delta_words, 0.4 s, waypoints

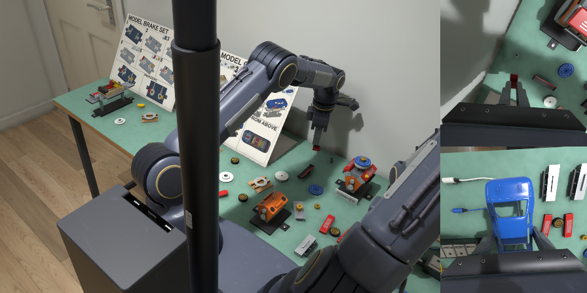R 404 749 570, 1 100 1, -77 0 64, 78. L 319 727 969, 0 100 1, -31 1 -95, 11. Base. Camera 807, 0 62 79, 100 -1 0

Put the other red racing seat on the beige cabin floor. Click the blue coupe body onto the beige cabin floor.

R left 25 up 41 away 10 ccw 25 close 11 L right 1 up 144 tipaway 0 close 11 B500500500
